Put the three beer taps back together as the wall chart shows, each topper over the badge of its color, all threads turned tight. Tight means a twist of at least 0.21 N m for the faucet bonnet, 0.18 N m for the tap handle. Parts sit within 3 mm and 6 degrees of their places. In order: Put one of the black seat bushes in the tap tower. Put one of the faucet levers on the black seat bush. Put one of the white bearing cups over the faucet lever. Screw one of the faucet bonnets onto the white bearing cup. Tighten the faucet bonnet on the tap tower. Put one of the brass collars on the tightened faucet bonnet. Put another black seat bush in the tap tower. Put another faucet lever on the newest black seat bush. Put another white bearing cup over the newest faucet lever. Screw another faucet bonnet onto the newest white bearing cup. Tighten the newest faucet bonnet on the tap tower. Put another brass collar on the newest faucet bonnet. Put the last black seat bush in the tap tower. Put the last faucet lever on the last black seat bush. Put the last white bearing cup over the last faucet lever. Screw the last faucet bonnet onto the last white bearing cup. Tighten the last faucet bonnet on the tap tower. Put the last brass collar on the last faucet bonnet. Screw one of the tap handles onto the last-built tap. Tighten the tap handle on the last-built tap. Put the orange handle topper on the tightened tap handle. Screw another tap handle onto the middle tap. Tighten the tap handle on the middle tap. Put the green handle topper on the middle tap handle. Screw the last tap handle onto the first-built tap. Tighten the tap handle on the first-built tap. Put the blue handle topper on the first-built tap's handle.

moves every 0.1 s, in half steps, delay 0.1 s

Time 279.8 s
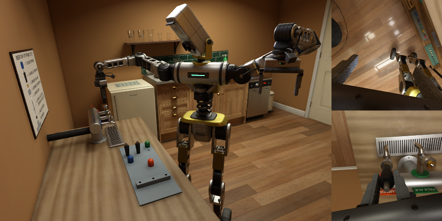C520 R385599601500600500532500405026e451539628 L602560445500600500409500541110e653517494

R498500499500614500500e499494497
R498500499500612500500
R498500499500612500500
R498500499500614500500
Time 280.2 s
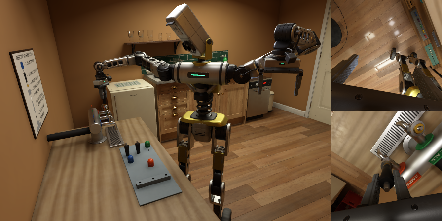C520 R385599601500600500449500414026e451537628 L602560445500600500409500541110e653517494

R497500501499614502500e501492498
R497500501499612502500
R497500501500612500500
R497500501500614500500e498484493
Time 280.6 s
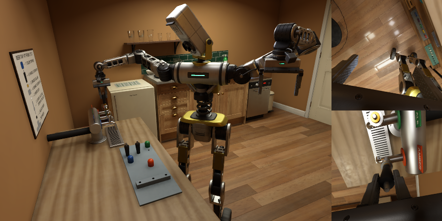C520 R385599600500600500402500482026e451534627 L602560445500600500409500541110e653517494

R497500501499614502500
R497500501500612500500e500484494
R497500501500600500500
R497500501500572500500
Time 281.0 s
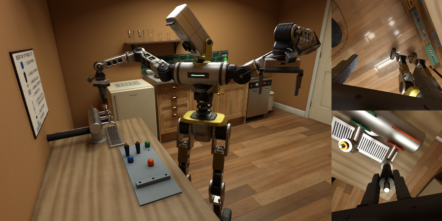C520 R385599600500600500420500559026e451530625 L602560445500600500409500541110e653517494

R497500501500544500500e501496498
hold
hold
R498500499500504500511
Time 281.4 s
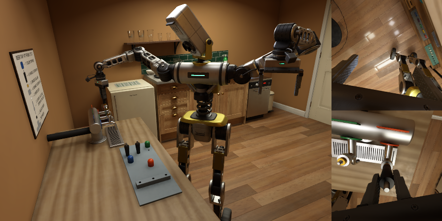C520 R385599600500600500432500573026e451530625 L602560445500600500409500541110e653517494

hold
hold
R501500503
hold
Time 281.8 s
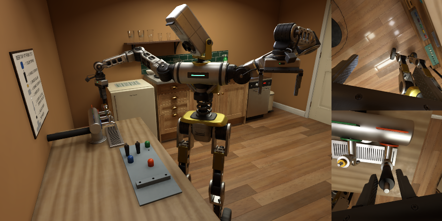C520 R384599600500600500433500574037e451530625 L602560445500600500409500541110e653517494

hold
hold
R500486500500456500500
R501466498500414500500e504506506
R504436495500400500500e508504507
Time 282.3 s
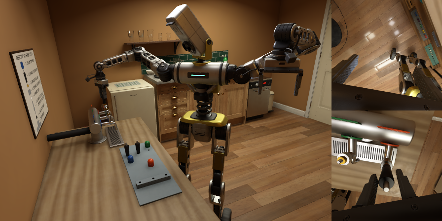C520 R384597601500600500418500557037e451530626 L602560445500600500409500541110e653517494

R509418486500398500500e509496505
R535448453500398500500e512494507
R561496416500398500503e513504511
R571528401500398500500e507514511
